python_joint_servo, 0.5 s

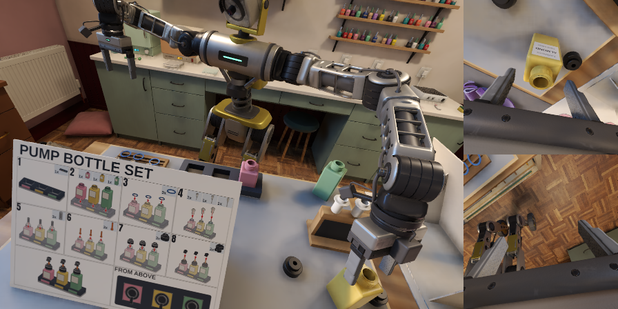R joints 5 99 15 124 -70 101 -143, 300 -360 249, 0 0 -100, 0 -100 0, 110. L joints 108 58 -122 59 -83 69 40, 539 540 137, 19 17 -97, -66 75 0, 76. Torso joints 385. Base. Camera 837 343 533, -73 -30 -62, -45 88 11
right.servo_j([0.092, 1.736, 0.269, 2.169, -1.225, 1.768, -2.494])
right.gripper.move(0.110)
left.servo_j([1.881, 1.021, -2.135, 1.027, -1.448, 1.202, 0.702])
left.gripper.move(0.076)
torso.move(0.385)
base.move(0.000, 0.000, 0.000)

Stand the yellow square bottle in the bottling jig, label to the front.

left.servo_j([1.804, 1.023, -2.132, 1.031, -1.448, 1.121, 0.713])
